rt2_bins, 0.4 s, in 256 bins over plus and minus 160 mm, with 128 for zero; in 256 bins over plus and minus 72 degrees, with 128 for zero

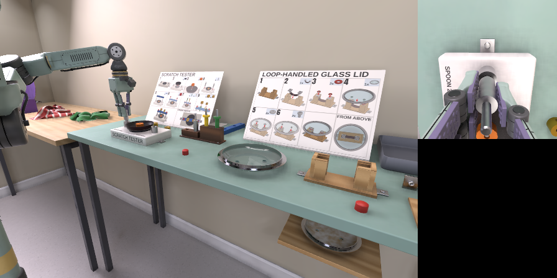R 683 6 101, 0 0 -100, 97 -25 0, 18. Base. Camera -68 -664 274, 89 33 -31, 34 -94 -2

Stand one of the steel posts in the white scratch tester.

0 128 128 122 128 128 128 236 128 128 128
